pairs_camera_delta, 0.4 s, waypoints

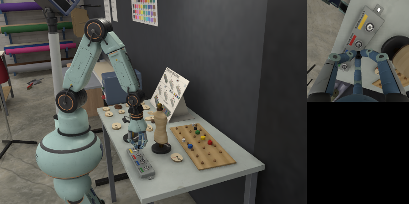R -72 216 1404, 4 94 35, 94 -16 31, 12, tips 0 -12 146, 13 8 146, -13 7 146. Base. Camera 782, -5 -93 -35

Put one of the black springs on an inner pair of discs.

position x=-5 y=+9 z=+10 rotation rx=+0.0 ry=+0.0 rz=-0.1 grip=-12 thumb thumb_x=+0 thumb_y=+12 thumb_z=-6 index index_x=-15 index_y=-9 index_z=-9 middle middle_x=+15 middle_y=-8 middle_z=-9 | base forward=+0 left=+0 turn_left=+0.0
